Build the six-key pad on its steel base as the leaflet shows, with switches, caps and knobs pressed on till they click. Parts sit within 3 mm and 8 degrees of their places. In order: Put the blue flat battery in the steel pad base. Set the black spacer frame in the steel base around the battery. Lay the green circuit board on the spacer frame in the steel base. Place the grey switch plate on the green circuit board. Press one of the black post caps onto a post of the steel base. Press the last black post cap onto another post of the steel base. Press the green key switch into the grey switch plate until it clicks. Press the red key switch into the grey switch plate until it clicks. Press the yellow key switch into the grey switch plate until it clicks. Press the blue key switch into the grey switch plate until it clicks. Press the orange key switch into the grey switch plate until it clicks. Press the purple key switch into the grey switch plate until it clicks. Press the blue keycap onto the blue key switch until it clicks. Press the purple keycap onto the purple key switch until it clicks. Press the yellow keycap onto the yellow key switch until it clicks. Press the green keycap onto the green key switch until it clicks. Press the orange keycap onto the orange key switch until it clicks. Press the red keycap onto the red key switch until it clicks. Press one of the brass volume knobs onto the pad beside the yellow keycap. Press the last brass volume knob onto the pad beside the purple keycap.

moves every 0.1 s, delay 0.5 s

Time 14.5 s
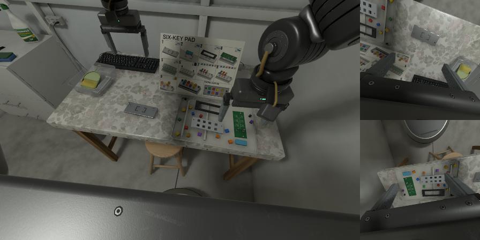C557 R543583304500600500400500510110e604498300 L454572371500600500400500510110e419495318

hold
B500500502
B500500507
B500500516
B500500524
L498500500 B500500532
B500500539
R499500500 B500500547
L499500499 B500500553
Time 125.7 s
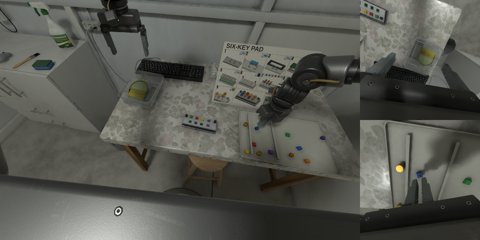C557 R594638335500600500599500516009e630536298 L454572370500600500400500510110e419495318

R500511500
R500507500
hold
hold
hold
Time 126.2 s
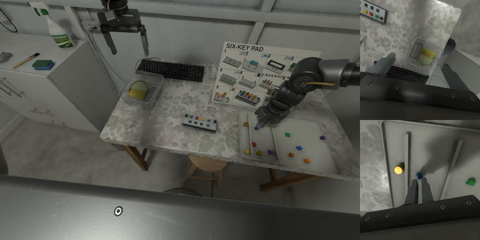C557 R594642335500600500599500513009e630539298 L454572370500600500400500510110e419495318

R500500500500500500491
hold
hold
hold
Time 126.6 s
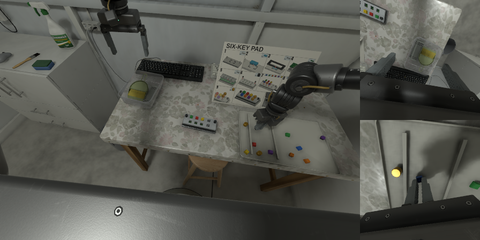C557 R594645335500600500599500513009e629541299 L454572370500600500400500510110e419495318

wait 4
R500491499
R498481499500501500500
R492470500500503500500
R484465501500504500500
R469469503500505500500e483479511
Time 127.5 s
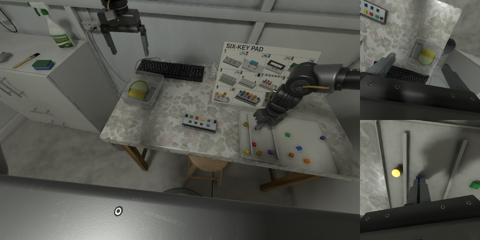C557 R594645336500600500599500513003e629541299 L454572370500600500400500510110e419495318

R454479504500506500500e471483521
R446490504499507500500e464493527
R444496504499507500500
R444499504500507500500
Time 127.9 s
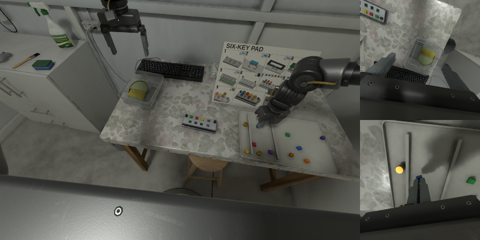C557 R593638335500600500599500511003e630537298 L454572370500600500400500510110e418495318

R445500504500506500500
R445500504500506500500
R445500505500507500500e454501520
R443500505501507501500
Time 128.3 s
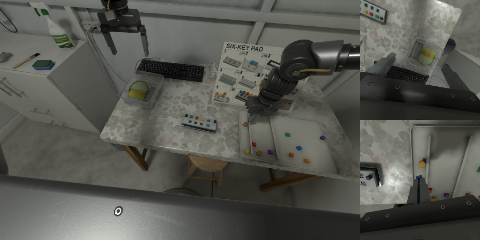C556 R576629337500600500600500503003e620531305 L454572370500600500400500510110e419495318

R444500504501506501500
R444501503500506500500
R446502504500507500500
R449507504500506500500
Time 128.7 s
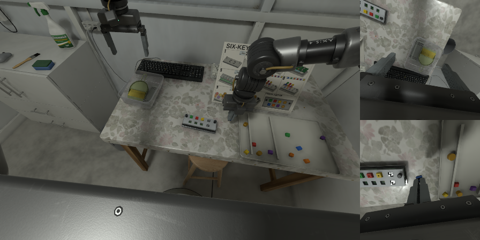C557 R553629338500600500600500493003e602532316 L454572370500600500400500510110e419495318

R457512503500505500500
R473516502500504500500
R487517501501503501500
R497511501
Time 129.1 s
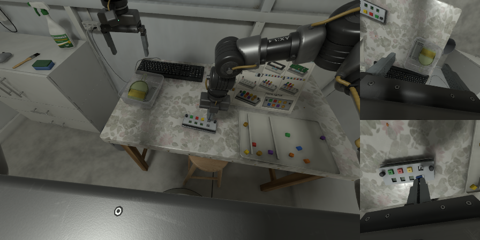C557 R530629340500600500599500484003e582534322 L454572370500600500400500510110e419495318

R500504500
R500499500500500500500
hold
R500500500
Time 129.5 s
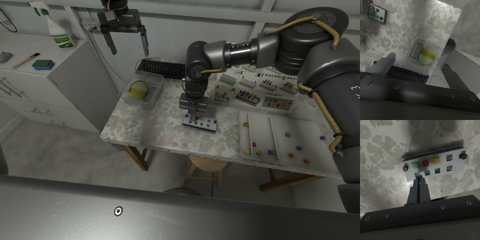C557 R512633341501600499597499476003e565539324 L454572370500600500400500510110e419495318

R501503500
R501505499500501500500
R501507499e498501500
R500508499
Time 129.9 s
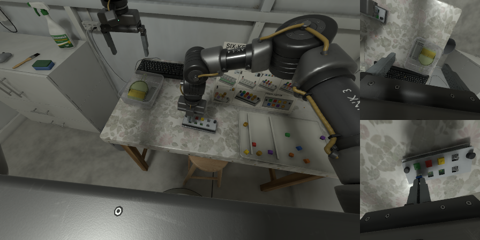C557 R511636341500600500597500475003e564541325 L454572370500600500400500510110e418495318

R500511500
R500516500
R500515500
R500510500
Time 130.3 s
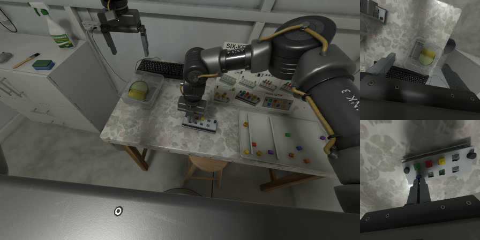C557 R511637341500600500597500475003e564542325 L454572370500600500400500510110e419495318

R500505500
R500500500
R500499499
hold
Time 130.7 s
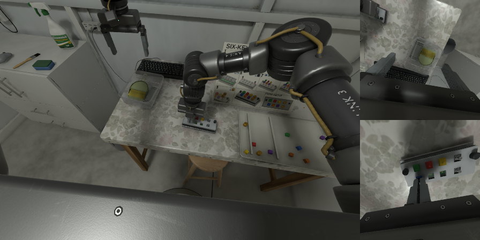C556 R511640342500600501597500474003e563543325 L454571371500600500400500510110e419495319

R500499499
hold
R500499500499500500510
R500499500500500500507
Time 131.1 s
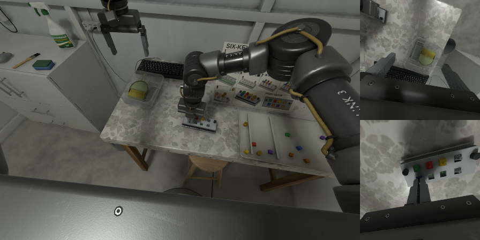C557 R511639341500600500597500474003e563543325 L454572370500600500400500510110e419495318

hold
hold
hold
hold
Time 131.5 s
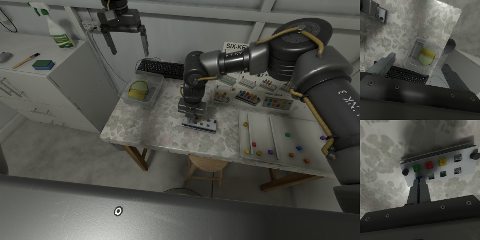C556 R511639341500600500597500474003e563543325 L454571370500600500400500510110e419495318

hold
hold
R500487499
R501476499
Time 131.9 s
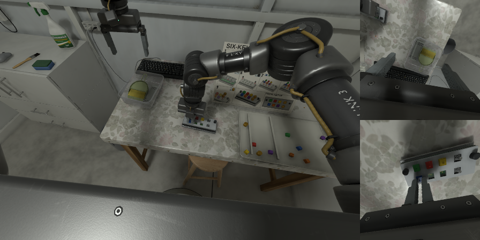C557 R511639341500600500597500474009e563543325 L454572370500600500400500510110e419495318

R508477497
R518488493500501500500
R531494490500502500500
R540497486499503500500
R548499483499503500500
R551500481500504500500e551495489
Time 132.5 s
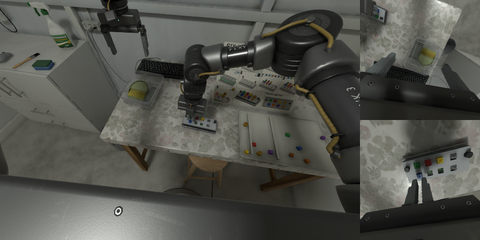C557 R512633341500600500597500474009e564539324 L454572370500600500400500510110e419495318

R552500480500504500500
R552500480500503500500
R552500481499503500500
R552500481499504499500
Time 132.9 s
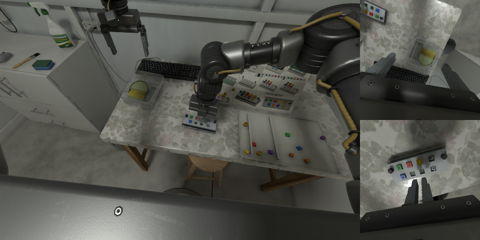C557 R525631336500600500596500471009e576537323 L454572370500600500400500510110e419495318

R552500481500504499500
R552500481500503500500e547498470
R552500481500503500500
R552500481500503500500
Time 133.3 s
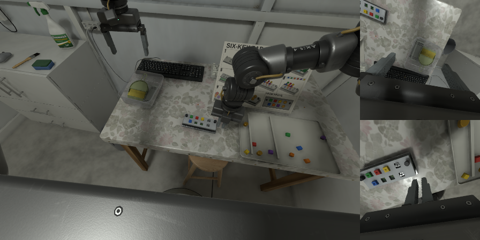C557 R547630328499600501594501467009e598535318 L454571370500600500400500509110e419495318

R551500480499504500500
R552500481499504499500
R552500481500503499500e536502455
R552500481500503500500e534502451
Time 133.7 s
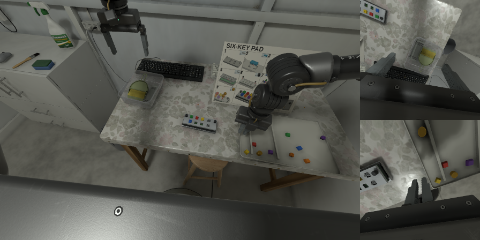C557 R568631321500600500592501462009e619535307 L454572370500600500400500510110e419495318

R551500481500504500500
R550502482500504500500
R547507483500503499500
R539512485500503499500
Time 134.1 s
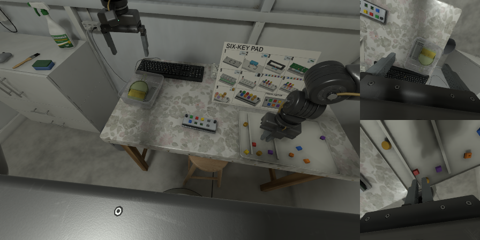C557 R590631313500600500590500457009e637536290 L454572370500600500400500510110e418495318

R525516490
R513516495500502500500
R505510499
hold
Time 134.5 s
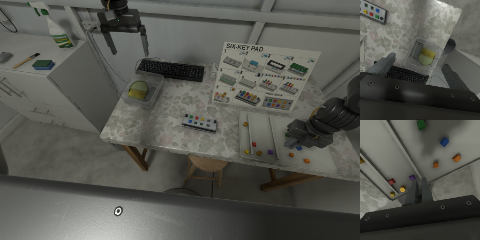C556 R611631305499600500588501452009e651539269 L454571370500600500400500510110e419495318

hold
hold
R499500500
hold
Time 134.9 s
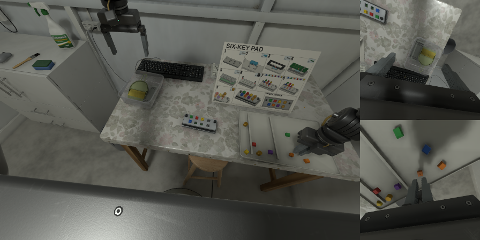C556 R621638302499600500586500450009e655543259 L454571370500600500400500510110e419495318

R499500500
R499500500
R499500500
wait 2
R500505500
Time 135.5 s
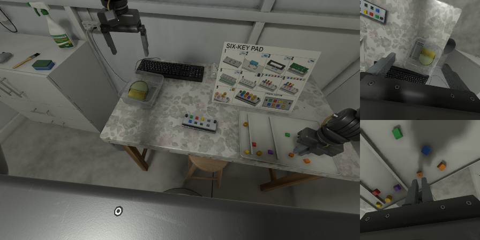C557 R621638302500600500586500450009e655544258 L454572370500600500400500510110e419495318

R500511500
R500515500500500499500
R501514500
R500511500
R500507500
hold
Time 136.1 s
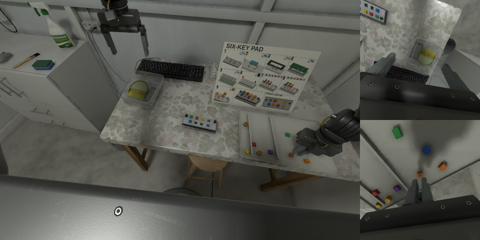C556 R621639302500600500586500450009e655544259 L454572370500600500400500510110e419495318

hold
hold
hold
hold
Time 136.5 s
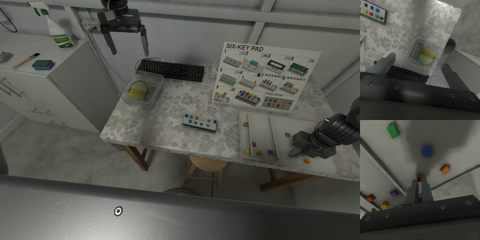C557 R621645302501600500586499450009e654546261 L454572370500600500400500510110e419495318

hold
R501499499
hold
R500500500
hold
R500500500500500500491
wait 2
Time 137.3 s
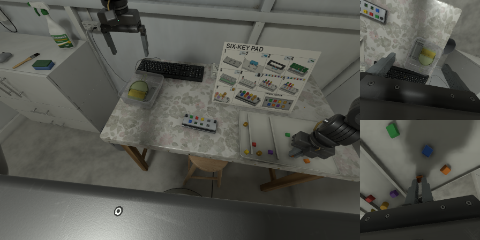C557 R621645302501600500586500450009e654547261 L454572370500600500400500510110e419495318

hold
hold
hold
R500491500
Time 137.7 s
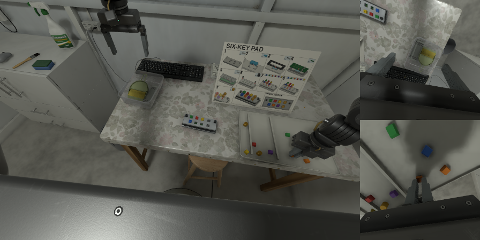C557 R621645302501600500586500450005e654547260 L454572370500600500400500510110e419495318

R498480501
R492469503500499501500
R483465506499498500500
R469470511499497500500
R456480517500496500500e480482542
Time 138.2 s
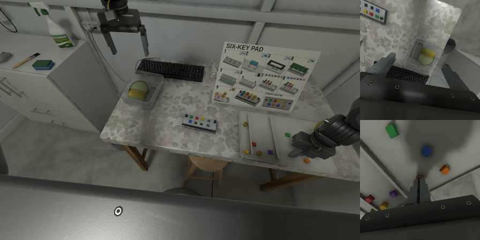C557 R621645302501600500586500450003e655547260 L454572370500600500400500510110e419495318

R448490520500496500500
R446496520500496500500
R445499519500496501500
R445501519500496501500
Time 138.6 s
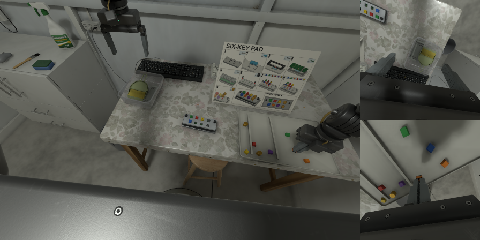C556 R616632304500600500587500451003e654543261 L454571371500600500400500510110e418495319

R446500520500496500500
R446500520500496500500e455495545
R446500520500496500500e453495541
R446500520500496501500e452497536
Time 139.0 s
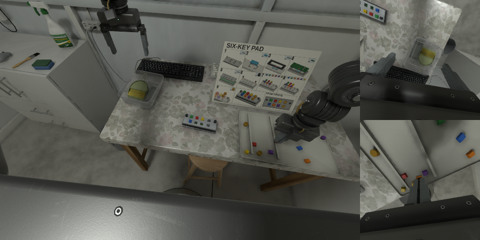C557 R595628311500600500590500456003e645536279 L454571370500600500400500509110e419495318

R446500520500497501500
R446499520500497500500
R446500520501496500500
R445500520501496500500
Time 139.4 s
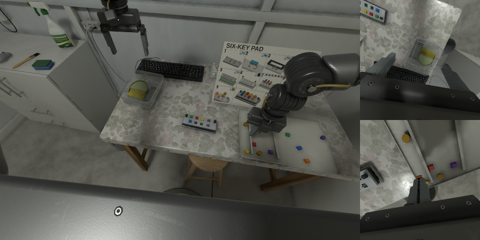C557 R573628319500600500592500462003e627535300 L454571370500600500400500510110e419495318

R446500520500496501500
R447501520500496501500e449500514
R452507518501496500500
R460512515501497500500
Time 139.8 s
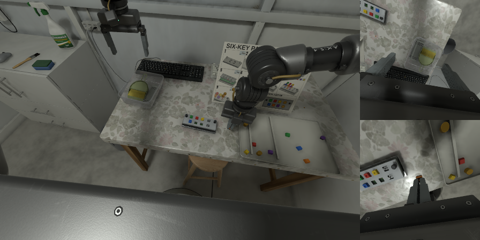C557 R550628328500600499594499466003e606535314 L454572370500600500400500510110e419495318

R474516510
R488517505500499500500
R497511501
hold
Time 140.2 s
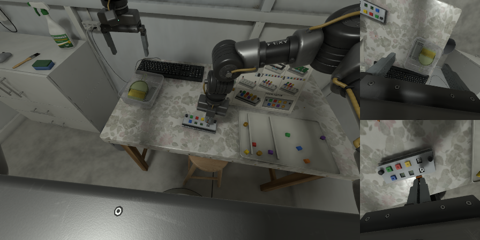C557 R528629336500600499596500472003e584536322 L454572370500600500400500510110e419495318

hold
hold
R500502500
R500505500501500501500
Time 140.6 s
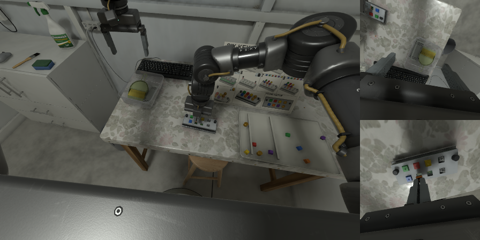C557 R518635339501600499597499474003e571540324 L454571370500600500400500510110e419495318

R500508500
R500509500
R500512500
R500516500
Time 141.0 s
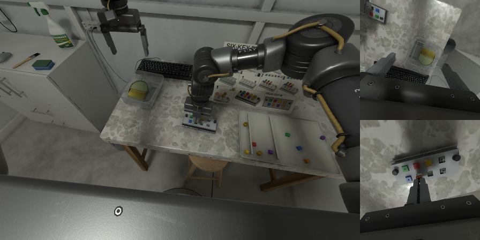C556 R518636339500600500597500474003e571541324 L454571370500600500400500510110e419495318

R500516500
R501512500
R500505500
R500499500
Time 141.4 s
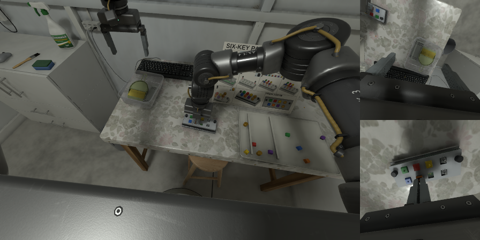C556 R518638340499600501597501474003e571543325 L454571371500600500400500510110e419495319

R500498500
hold
hold
hold
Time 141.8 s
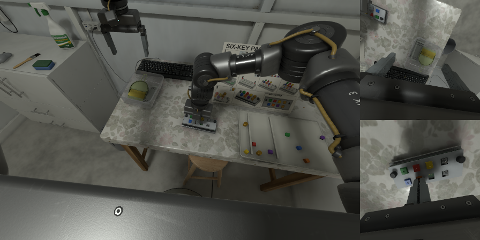C556 R518640340499600501597501474003e571544325 L454571371500600500400500510110e419495319

hold
R500499499500499500510
R500499499500499500507
R500499500500500500500
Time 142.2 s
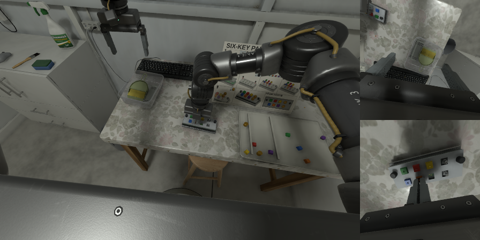C557 R518639340499600500597501474003e571544324 L454571370500600500400500510110e419495318

hold
hold
hold
hold
hold
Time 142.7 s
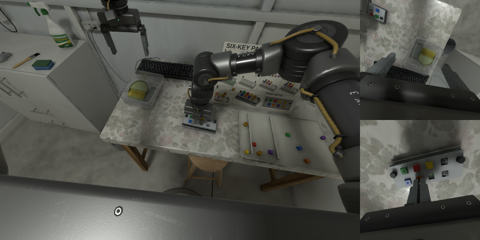C557 R518639339499600500597501475007e571544324 L454571370500600500400500510110e419495318

R500487499
R502476499
R509477499500501500500
R518487498
R532495496499502499500
R543497496500503500500e538492492
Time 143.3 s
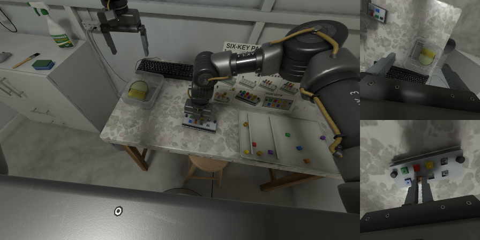C557 R518639340499600500597501475009e571544324 L454571370500600500400500510110e419495318

R550499495500504500500e547493489
R553499493500504500500
R555500493499504500500
R555500493500504500500
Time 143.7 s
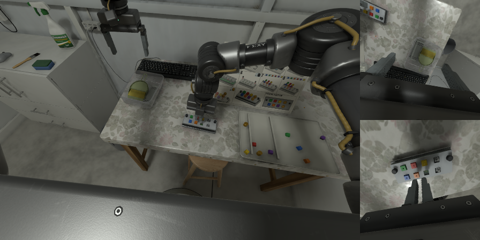C556 R522631339500600500597501474009e576538324 L454571370500600500400500510110e419495318

R554500494500504500500
R555500494500504499500
R555500494500504499500e541497474
R555500493500504500500e540497471
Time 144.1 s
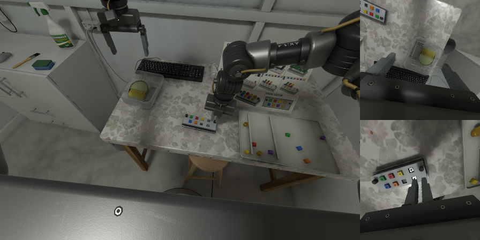C557 R541631337500600500595500469009e594536319 L454572370500600500400500510110e419495318

R554500493500504500500
R555500494500504500500
R554500494500504500500
R555500494499504500500
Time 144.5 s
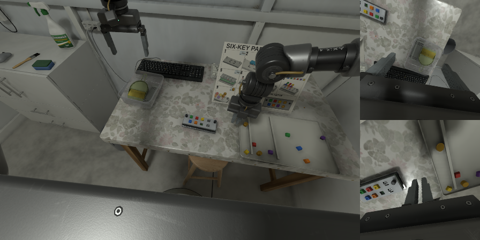C557 R564631335500600500593500464009e614536310 L454572370500600500400500510110e419495318

R555500493500504499500
R554500494500504499500e523500470
R555500494500504500500e519499472
R554499494500503500500
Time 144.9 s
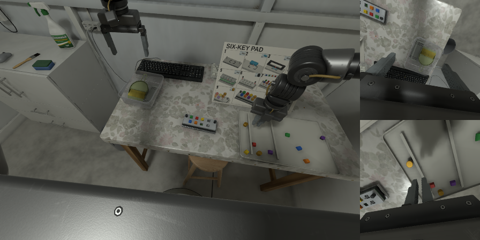C557 R587631332500600500591501458009e630536298 L454572370500600500400500510110e418495318

R555500493500504499500
R555500493500504499500
R554500494500504500500
R554500494500504500500
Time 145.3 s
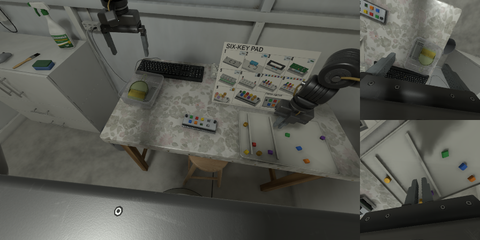C557 R609631329500600500588500453009e642537284 L454572370500600500400500510110e418495318

R555500494500504499500
R553502494500504499500
R548507494500504499500e501503498
R541513495500503499500e500506501
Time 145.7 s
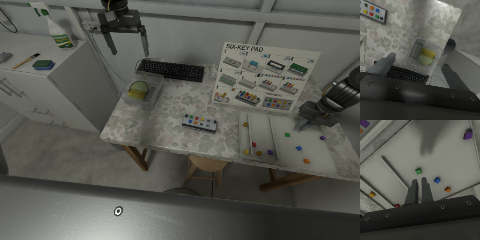C557 R632631327500600500586500448009e648538273 L454572370500600500400500510110e418495318

R527515498500502499500e500512503
R514516499
R504510500500501500500
hold
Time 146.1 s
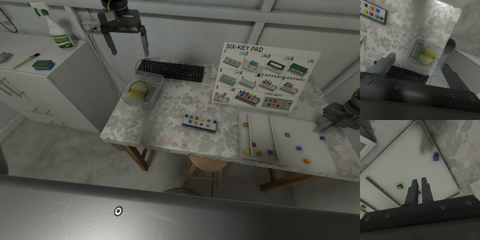C556 R655631325499600500583500444009e651540268 L454572370500600500400500510110e418495318

hold
hold
R499505499501502500500
R499511499501504500500
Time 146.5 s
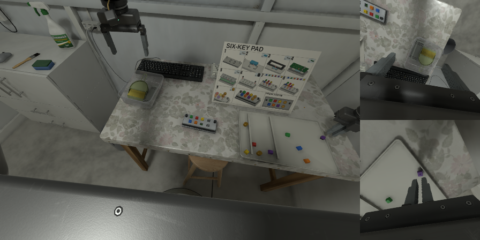C557 R667637323500600499581500441009e651544269 L454571370500600500400500510110e418495318

R499515499
R499514500
R499511500
R500507500
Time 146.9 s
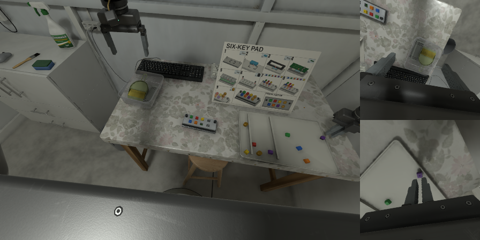C556 R668638323500600500580500440009e651544270 L454572370500600500400500510110e419495318

hold
R500500500500501499500
hold
R500500500500500500500
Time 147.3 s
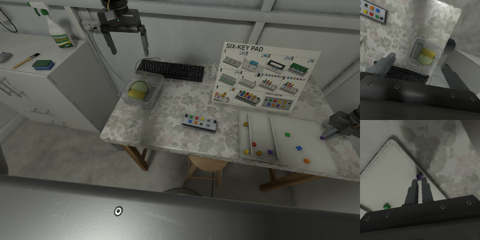C557 R667643323500600500578500438009e651547270 L454572370500600500400500510110e418495318

hold
hold
R500499500500500500491
hold
